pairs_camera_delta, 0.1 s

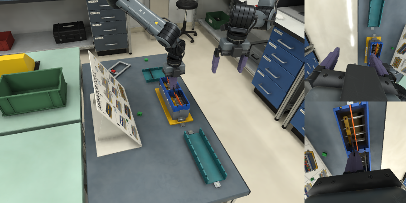R 99 -77 1057, 1 77 64, 97 -17 20, 2. L 296 -129 857, -1 74 67, -100 2 -4, 94. Base. Camera 1631, 1 -74 -67

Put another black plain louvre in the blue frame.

R: position x=+3 y=+28 z=-32 rotation rx=-0.7 ry=+0.0 rz=+0.0 grip=-2 | L: position x=+0 y=+0 z=+0 | base forward=+0 left=+0 turn_left=+0.0
